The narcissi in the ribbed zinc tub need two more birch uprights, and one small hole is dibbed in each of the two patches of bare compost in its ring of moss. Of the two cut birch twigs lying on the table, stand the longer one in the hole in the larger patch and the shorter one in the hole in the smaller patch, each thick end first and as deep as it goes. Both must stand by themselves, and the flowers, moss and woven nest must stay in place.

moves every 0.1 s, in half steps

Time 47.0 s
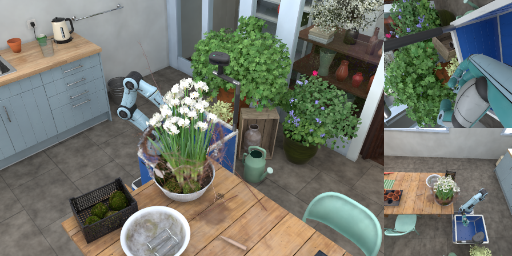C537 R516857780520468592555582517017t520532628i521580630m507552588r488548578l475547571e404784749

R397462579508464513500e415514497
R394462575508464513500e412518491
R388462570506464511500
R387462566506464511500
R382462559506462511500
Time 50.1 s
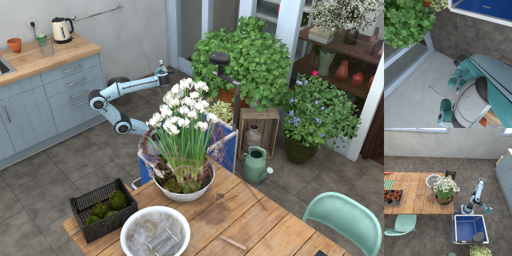C537 R449785810479462590507591540017t520532628i521580630m507552588r488548578l475547571e352798716

R512502500494500501500
R524506502488502502500e520486513
R540512502483502506500e534482517
R555518500477504507500e547476521
R571526499471506508500e561470525
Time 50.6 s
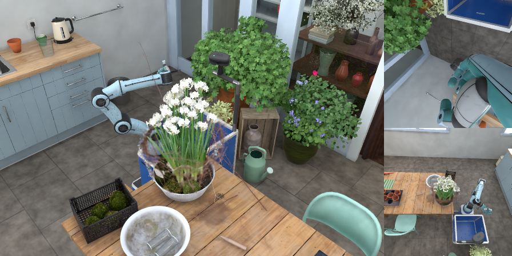C537 R455787810480470593505595531017t520532628i521580630m507552588r488548578l475547571e357794719

R586532495464508509500e572468529
R599540489460510510500e584468531
R610548482458512512500e592470532
R617554473455516513500e598476533
R622560466454518513500e602484532
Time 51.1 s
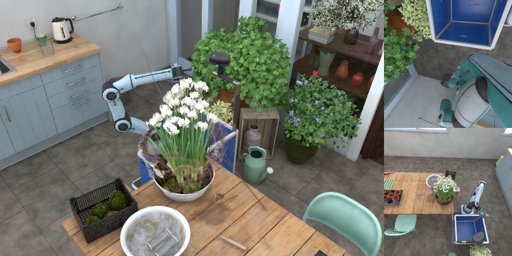C537 R476797808488497599498600503017t520532628i521580630m507552588r488548578l475547571e375788726

R621564460454518513500e601492529
R618566455456520512500e599498527
R610564452458520512500e591506524
R599560450460520510500e582510520
R586554452467518507500e572514517
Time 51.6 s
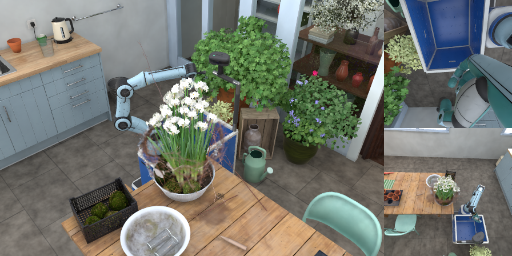C537 R501811798500528596488595473017t520532628i521580630m507552588r488548578l475547571e395787732

R571546458473516506500e557514513
R554536466479514505500e543512509
R536524477485510504500e528508504
R518514489492506501500
hold
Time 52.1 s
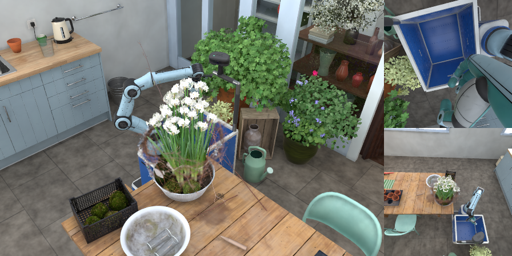C537 R512819791506541591482590460017t520532628i521580630m507552588r488548578l475547571e405789735

hold
hold
hold
R504498499498500500500
R509498493496502501500
R518498489493506503500
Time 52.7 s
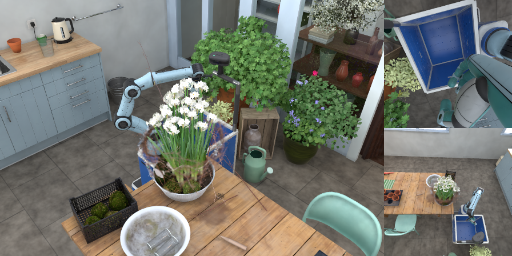C537 R513819790507543590481589459017t520532628i521580630m507552588r488548578l475547571e405789735

R525498482491508505500
R534498475489510504500
R543498468487512506500
R552498461485516508500
R560498452482518509500
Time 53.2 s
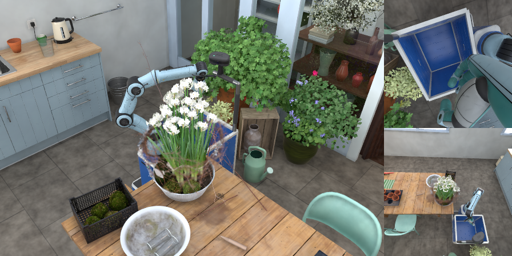C537 R521819785512550586474585454017t520532628i521580630m507552588r488548578l475547571e412786736

R565496447480520509500
R569498442478522509500
R574498436478524509500
R577500431476526511500
R578500427476526511500
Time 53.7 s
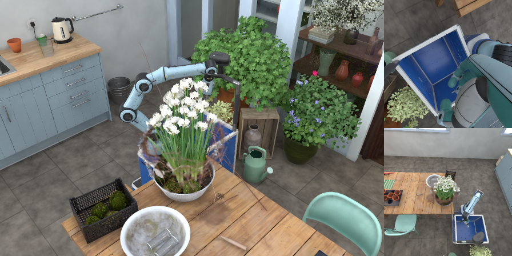C537 R536819771521563575461575447017t520532628i521580630m507552588r488548578l475547571e426781739

R576502425474526510500
R576502425476526509500
R572504424476526509500
R568504425478526509500
R561506428479524507500
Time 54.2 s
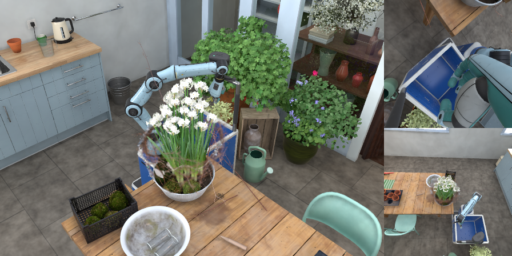C537 R551820755527577558445562444017t520532628i521580630m507552588r488548578l475547571e442778740

R557506434481522505500
R549506441481518505500
R542504450485516506500
R533504458487514504500
R525504469491512503500
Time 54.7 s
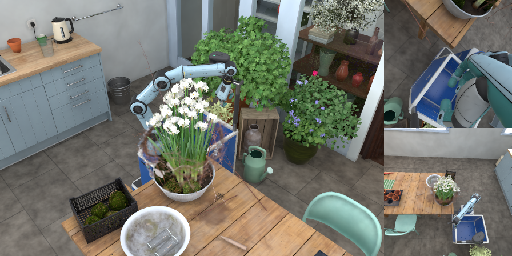C537 R562822741531584545435553445017t520532628i521580630m507552588r488548578l475547571e455777739

R515502480494508501500
hold
hold
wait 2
R500502500
R503506496498500500500e500492500
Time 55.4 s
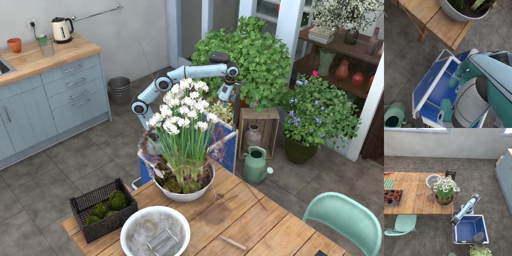C537 R564822739532585541433551446017t520532628i521580630m507552588r488548578l475547571e457777739

R506514489496504499500e502488498
R511526479494506499500e504486499
R515540468492510501500e507486497
R517554456490514500500e511484496
R518568446486518500500e513482494
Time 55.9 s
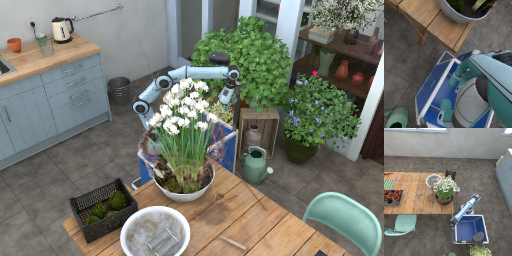C537 R566828734533587536430548447017t520532628i521580630m507552588r488548578l475547571e458775738

R518578436484520500500e513480494
R515590429482520499500e515478492
R507598424480520499500e517476493
R500606421480520499500e518476491
R492610420478518499500e518476491
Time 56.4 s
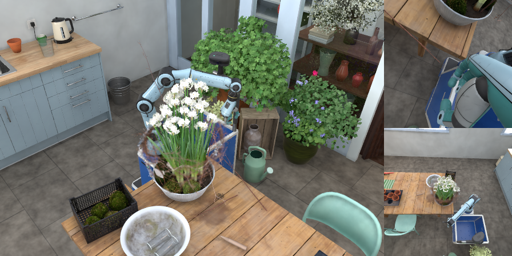C537 R569848718538590520423543452017t520532628i521580630m507552588r488548578l475547571e462770736

R484612421478518499500e518478489
R477610426480516497500e518480489
R468606430482514497500e518482489
R463602438484512498500e518486489
R460596445486510498500e516488488
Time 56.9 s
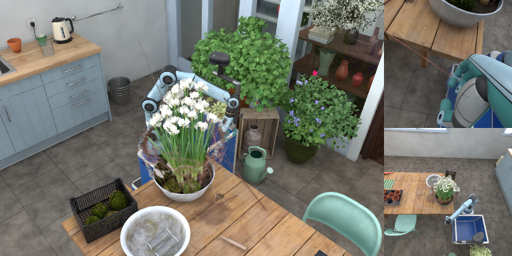C537 R565871702540591504419538456017t520532628i521580630m507552588r488548578l475547571e465766734

R458588455488508498500e516490490
R459576463490506499500e514492490
R464564472492504499500e511494492
R469552479e509496493
R476538484496502499500e507498495
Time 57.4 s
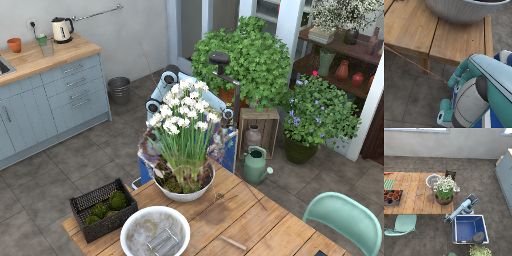C537 R557887693542591496418536456017t520532628i521580630m507552588r488548578l475547571e468764732

R483524491
hold
hold
hold
R494506497t501501500i500498500
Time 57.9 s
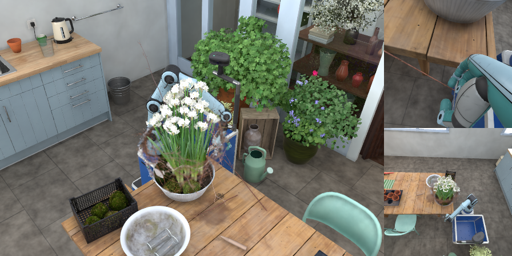C537 R554890692542591495417536457017t520532628i521580630m507552588r488548578l475547571e468764732

R486514496t501505500i500495500
R475524492t500503499i500497499
R469532491500500502500t500508497i501492496m500500497r500500497l500500498
R469538489t500501500i500499500m500500501r500500501l500499500
R475538490t500499500i500499500m500500501r500500501
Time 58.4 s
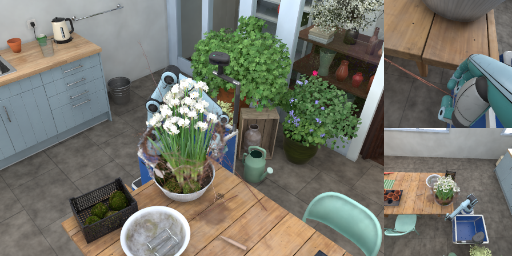C537 R549896690541591495417535457007t521538627i521574628m507552587r488548578l474546570e468765731

R487534492t501503499i501495499m500500499r500501499l501500499
R499528496t500500501i500500501m500500501r500501500l500501500
R504522499t500502500i500498500m500500499r500500499
R506516499t500498501i499505502m500500502r500500501
R504510501i499505501
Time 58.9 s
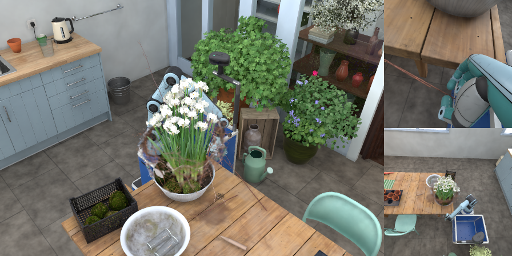C537 R549901690541591495417535457007t521538627i521573629m508551588r488548578l474547570e472766730

Rr500500501
Rt500499501
R498500500i500503501
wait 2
Rt500504500i500497500
Rt500505500i501495500
Ri501494500
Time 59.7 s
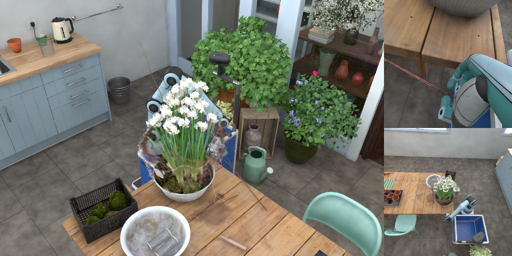C537 R549901690541591495417535457006t521539628i521574630m508551588r488548579l474547570e472766730

Ri501494500
Ri500494500
Rt500502500i500494500
Rt500503500i501494500
Rt500504499i501495499
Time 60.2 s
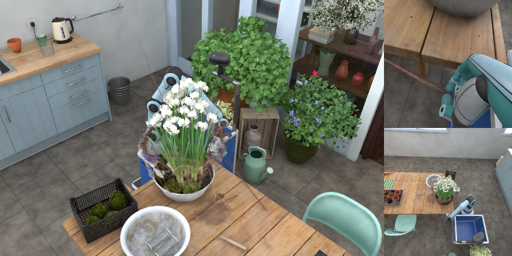C537 R549901690541591495417535457000t521542628i522565631m508551588r488548579l474547570e472766730

Rt500505499
Rt500500499
Rt500503498i500496497m500500498r500500499l501500499
Rt501506496i501492495m500500496r500500496l501500497
Rt501509496i502491495
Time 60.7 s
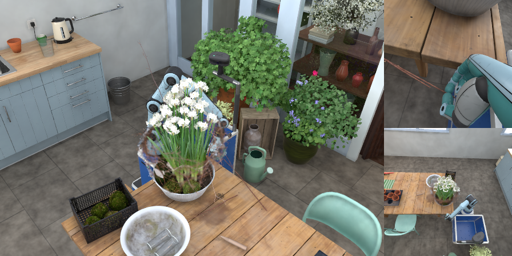C537 R549901690541591495417535457000t521544627i523562629m508551586r488548577l475547569e472766730

Rm500500496r500500496l501501497
Rm500500496r500500497l501501497
Rm500500496r500500497
Rm500500496r500500497l500500497
Rm500500496r500501497l500500497
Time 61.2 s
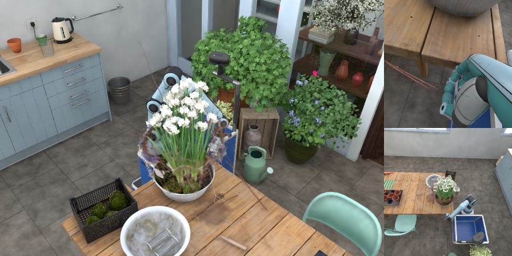C537 R549901690541591495417535457000t521545627i524561629m508552580r489548572l475548565e472766730

hold
Rm500501497r499501497l500501498
Rt501510495i501490494
R502494500t501512494i501489493m500501499r499501498
R502488502t502514493i502487492
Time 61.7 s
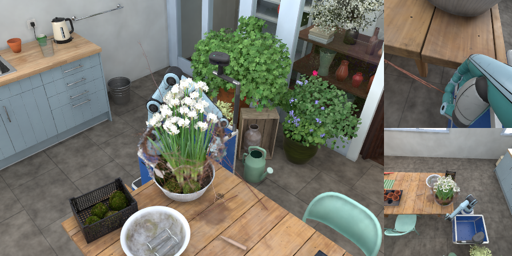C537 R549901690541591495417535457000t521546627i523561630m508553576r488549568l474549562e472766730

R504478503m500500501r500501500
R505470505t502514492i503486491l500500501
R509458505t502515491
R511446506i503485490
R516434504
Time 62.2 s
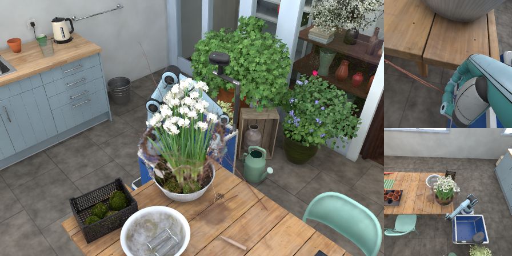C537 R551894691541591495417535457000t521546628i523561630m508553577r488550569l474549562e468765731

R517428505t502517490i503484489l501500499
R517426507
R517428507t503518489i504483488m500501499r500501499
R516440504
R510458503
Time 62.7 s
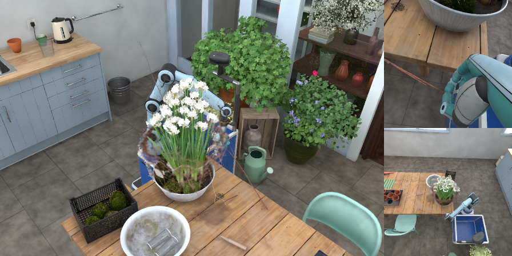C537 R554879692541591495417535457000t521546628i523561630m508553576r488551568l474549561e463762733

R506478501t503519488i504482487m500500499r500501499l500501499
hold
R502498500
hold
hold
R504496501499494504500
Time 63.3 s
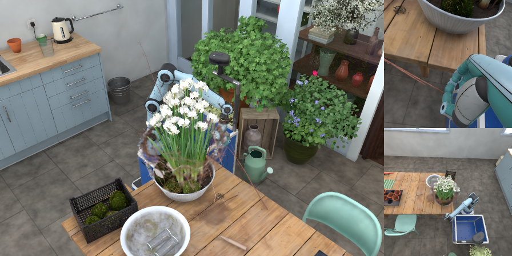C537 R555876692541591495417535457000t521546628i523561630m508553575r488551567l474550561e462762733

R508490501499488508500
R514482500496480514500
R516476498495474519500
R515476496494470523500
R509478495494468525500
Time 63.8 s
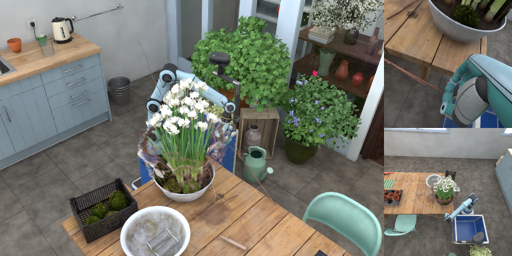C537 R557873692532595498421525444000t521546628i523561630m508553575r488551567l474550561e466763733

R501482492494468525500
R495482491494468525500
R490486488496468528500
R486488486496468528500
R480490485496468528500
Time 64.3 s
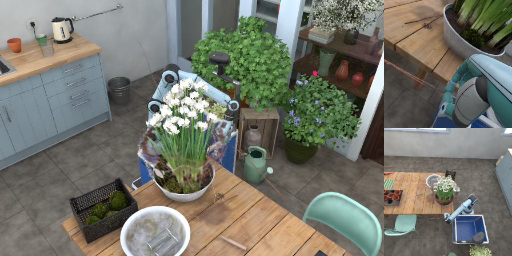C537 R555870690512599501433509426000t521546628i523561630m508553575r488551567l474550561e469764733

R476490482496470528500
R473492480496470530500
R469494477496472530500
R465496475497472530500
R465496475497472530500
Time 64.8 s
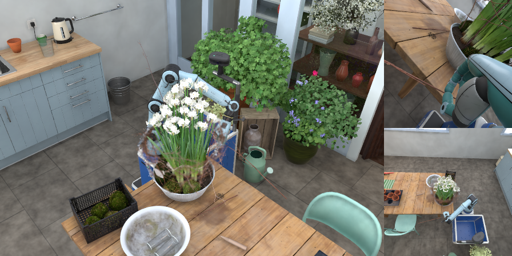C537 R548868685491600499451495413000t521546628i523561630m508553575r488551567l474550561e469764733

R465494475499472532500
R465492475499472532500
R466492473501474533500
R466490471501476535500
R468490471501476535500
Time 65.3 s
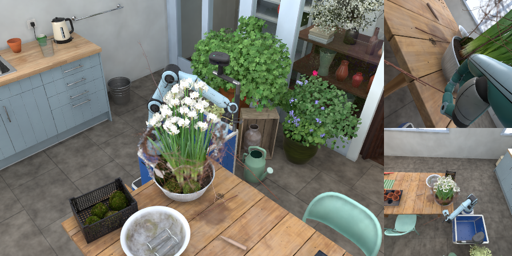C537 R540866679468595496472486405000t521546628i523561630m508553575r488551567l474550561e469764732

R470488473501476535500
R472484473503476533500
R474482474503476535500
R477478476503476535500
R481478477503476535500
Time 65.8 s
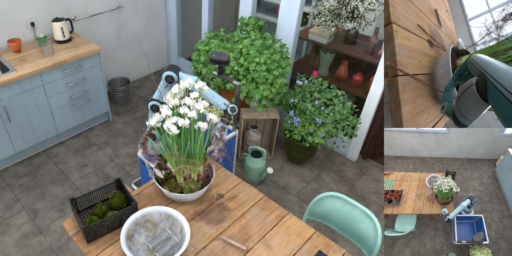C537 R533862673447584490493484402000t521546628i523561630m508553575r488551567l474550561e469764731

R487474480505474533500
R491472480505474533500
R496466485505474533500
R502464486503474531500
R510460489503472531500
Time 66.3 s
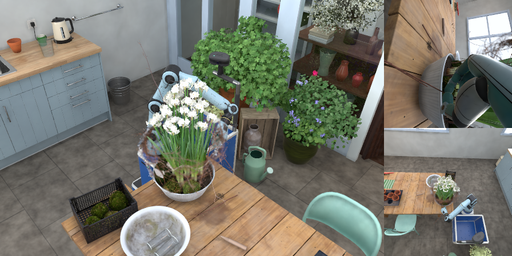C537 R530855669431569481515489402000t521546628i523561630m508553575r488551567l474550561e469764731

R516456490503472531500
R523448493503470531500
R529442496502470529500
R537432497502468527500
R545424497500468526500
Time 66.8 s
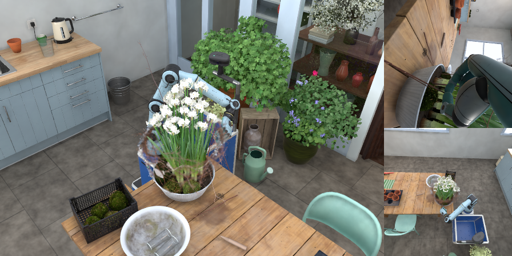C537 R535843667423554466538497408000t521546628i523561630m508553575r488551567l474550561e469763732

R551414498498468524500
R557406500497468522500
R557398500495470517500
R557396500496472514500
R554394502495474509500
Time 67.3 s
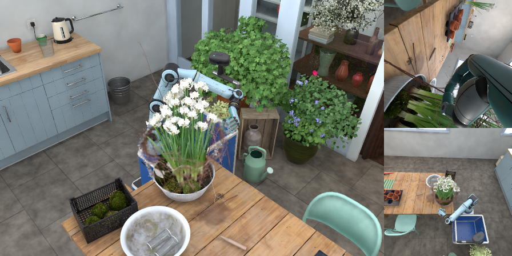C537 R547823666425541448558503418000t521546628i523561630m508553575r488551567l474550561e468763734

R552390504493476507500
R548388503493478505500
R544388505491480503500
R541386508492480501500
R537390510492482499500
